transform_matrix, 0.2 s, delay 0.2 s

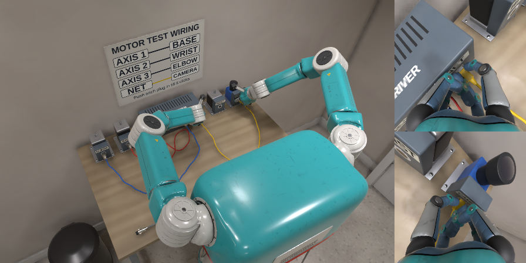R 605 -301 51, 61 1 -80, 2 -100 0, 9, tips 0 -12 119, -17 0 77, 0 11 121, 11 0 99. L 594 -47 49, 57 -29 -77, -12 -96 27, 9, tips 0 19 123, -18 0 77, 0 -4 116, 11 0 98. Base. Camera -238 379 1048, 57 -30 -76, -45 -89 2
right matrix: 0.796 0.016 0.605 0.605 0.016 -1.000 0.006 -0.301 0.605 0.005 -0.796 0.051; gripper: 0.009; thumb: 0.000 -0.012 0.119; index: -0.017 0.000 0.077; middle: 0.000 0.011 0.121; ring: 0.011 0.000 0.099
left matrix: 0.810 -0.120 0.574 0.594 0.061 -0.956 -0.286 -0.047 0.583 0.267 -0.767 0.049; gripper: 0.009; thumb: 0.000 0.019 0.123; index: -0.018 0.000 0.077; middle: 0.000 -0.004 0.116; ring: 0.011 0.000 0.098
base: 0.000 0.000 0.000

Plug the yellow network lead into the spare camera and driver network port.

right matrix: 0.795 0.016 0.607 0.601 0.016 -1.000 0.006 -0.301 0.607 0.005 -0.795 0.051; gripper: 0.000; thumb: 0.000 -0.004 0.116; index: -0.017 0.000 0.079; middle: 0.000 -0.001 0.115; ring: 0.015 0.000 0.092
left matrix: 0.810 -0.116 0.575 0.591 0.064 -0.957 -0.284 -0.047 0.583 0.266 -0.767 0.049; gripper: 0.000; thumb: 0.000 0.010 0.119; index: -0.018 0.000 0.079; middle: 0.000 0.005 0.111; ring: 0.016 0.000 0.093
